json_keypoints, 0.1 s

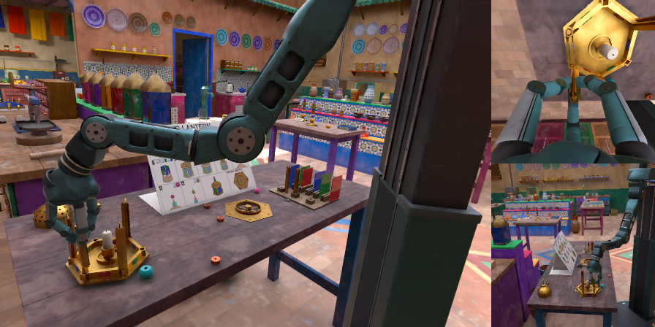R 564 98 117, 0 -3 -100, -94 -35 1, 5, tips 0 -11 151, 10 6 152, -10 6 151. Base. Camera 149 593 466, 13 -95 -29, -99 -15 6
{"arm": {"points": [563.5, 101.4, 236.9, 575.4, 102.5, 116.8, 551.6, 93.6, 117.1], "thumb": [0.0, -10.5, 151.2], "index": [9.6, 5.6, 151.6], "middle": [-9.8, 5.7, 151.0]}, "base": [0.0, 0.0, 0.000]}

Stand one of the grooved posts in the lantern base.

{"arm": {"points": [562.1, 101.2, 236.8, 577.6, 103.9, 116.6, 545.3, 91.8, 117.1], "thumb": [3.0, 9.7, 138.4], "index": [-22.4, -17.4, 119.6], "middle": [12.2, 2.7, 139.0]}}
